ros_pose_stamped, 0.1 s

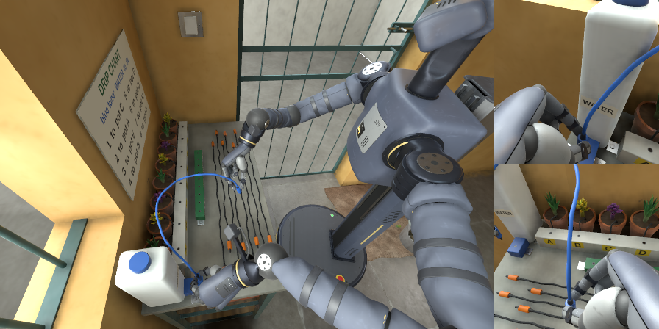R 501 168 164, -32 56 -76, 94 25 -22, 1, tips 16 36 125, 16 59 126, 7 45 63, -10 43 56, -22 42 50. L 553 443 123, 53 -32 -79, -51 -86 1, 1, tips 16 -36 124, 16 -59 126, 7 -45 63, -10 -43 56, -22 -42 51. Base. Camera 445 585 751, 5 -66 -75, -99 -14 6
right_pose: {position: {x: 0.5007, y: 0.1676, z: 0.1636}, orientation: {x: -0.602, y: -0.720, z: -0.120, w: 0.324}}
right_gripper: {position: 0.0014}
right_thumb: {thumb_x: 0.0161, thumb_y: 0.0357, thumb_z: 0.1247}
right_index: {index_x: 0.0156, index_y: 0.0588, index_z: 0.1259}
right_middle: {middle_x: 0.0065, middle_y: 0.0453, middle_z: 0.0626}
right_ring: {ring_x: -0.0104, ring_y: 0.0429, ring_z: 0.0557}
right_little: {little_x: -0.0219, little_y: 0.0415, little_z: 0.0505}
left_pose: {position: {x: 0.5528, y: 0.4432, z: 0.1231}, orientation: {x: 0.912, y: -0.248, z: 0.313, w: 0.090}}
left_gripper: {position: 0.0012}
left_thumb: {thumb_x: 0.0161, thumb_y: -0.0357, thumb_z: 0.1240}
left_index: {index_x: 0.0156, index_y: -0.0587, index_z: 0.1257}
left_middle: {middle_x: 0.0066, middle_y: -0.0452, middle_z: 0.0628}
left_ring: {ring_x: -0.0101, ring_y: -0.0430, ring_z: 0.0560}
left_little: {little_x: -0.0219, little_y: -0.0418, little_z: 0.0508}
base: {forward: 0.0000, left: 0.0000, turn_left: 0.000}

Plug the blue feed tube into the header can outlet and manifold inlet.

right_pose: {position: {x: 0.4991, y: 0.1716, z: 0.1546}, orientation: {x: -0.602, y: -0.720, z: -0.122, w: 0.323}}
right_gripper: {position: 0.0001}
right_thumb: {thumb_x: 0.0173, thumb_y: 0.0509, thumb_z: 0.1196}
right_index: {index_x: 0.0180, index_y: 0.0427, index_z: 0.1203}
right_middle: {middle_x: 0.0065, middle_y: 0.0454, middle_z: 0.0627}
right_ring: {ring_x: -0.0107, ring_y: 0.0430, ring_z: 0.0556}
right_little: {little_x: -0.0214, little_y: 0.0413, little_z: 0.0507}
left_pose: {position: {x: 0.5641, y: 0.4440, z: 0.0952}, orientation: {x: 0.911, y: -0.248, z: 0.320, w: 0.082}}
left_gripper: {position: 0.0000}
left_thumb: {thumb_x: 0.0186, thumb_y: -0.0587, thumb_z: 0.1144}
left_index: {index_x: 0.0201, index_y: -0.0347, index_z: 0.1152}
left_middle: {middle_x: 0.0066, middle_y: -0.0453, middle_z: 0.0628}
left_ring: {ring_x: -0.0106, ring_y: -0.0427, ring_z: 0.0559}
left_little: {little_x: -0.0215, little_y: -0.0416, little_z: 0.0511}
